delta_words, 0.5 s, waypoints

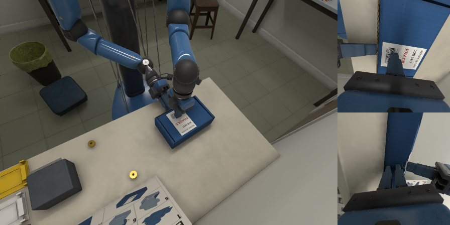R 43 613 376, 52 34 -78, 46 -89 -8, 14. L 77 576 324, 1 99 -11, 56 -9 -82, 0. Base. Camera 1453, 6 87 50, 100 -6 0

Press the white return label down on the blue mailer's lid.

R right 1 near 1 tipaway 0 open 1 L left 13 down 6 away 19 tipaway 1 tipleft 1 open 2 B500500500
